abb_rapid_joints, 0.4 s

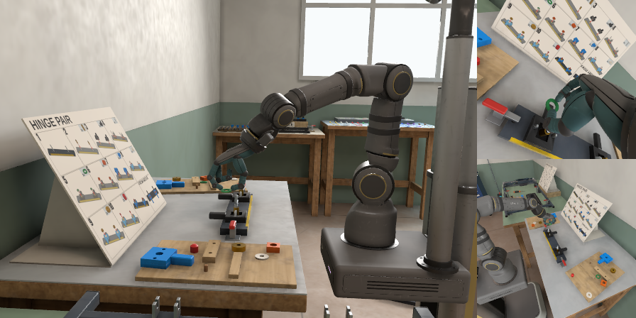R joints 13 -10 42 117 -19 39 53, 428 177 89, 3 10 -99, 99 -17 1, 9, tips 14 23 90, 15 54 92, 6 36 55. Torso joints 401. Base. Camera 336 1143 327, 7 -98 -17, -100 -7 2
MoveAbsJ [13.4,-10.3,41.8,117.2,-19.2,39.2,53.1], vmax, fine, tool0;
g_MoveTo 9.2;
Set_thumb [14.4,23.4,90.4];
Set_index [14.6,54.0,91.7];
Set_middle [5.6,36.5,54.7];
Set_torso [401.3];
Set_base [0.0,0.0,0.0];

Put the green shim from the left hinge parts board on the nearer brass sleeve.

MoveAbsJ [11.3,-17.3,35.8,124.6,-11.5,36.5,45.3], vmax, fine, tool0;
g_MoveTo 5.8;
Set_thumb [14.8,25.6,89.1];
Set_index [15.7,50.5,90.0];
Set_middle [5.6,37.5,54.7];
